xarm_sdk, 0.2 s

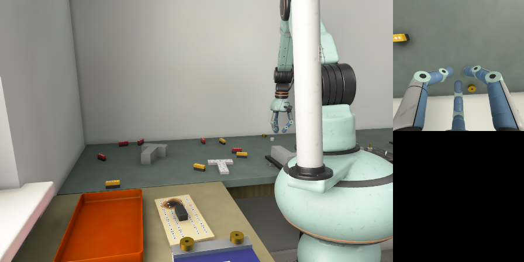R 313 -385 58, 0 0 -100, 92 39 -1, 26, tips 0 -21 146, 18 10 146, -18 10 147. Base. Camera -327 775 381, 70 -67 -25, -70 -72 0
arm.set_servo_cartesian([313.0, -385.2, 57.8, -179.7, 0.0, 112.9])
arm.set_gripper_position(153)
arm.move_thumb(0.0, -20.6, 146.3)
arm.move_index(17.8, 10.4, 146.0)
arm.move_middle(-18.3, 10.4, 146.8)
base.move(0.0, 0.0, 0.0)

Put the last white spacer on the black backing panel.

arm.set_servo_cartesian([335.8, -377.9, 43.5, -180.2, 0.2, 111.5])
arm.set_gripper_position(152)
arm.move_thumb(0.0, -20.7, 146.3)
arm.move_index(17.5, 9.9, 146.0)
arm.move_middle(-18.1, 10.4, 146.9)
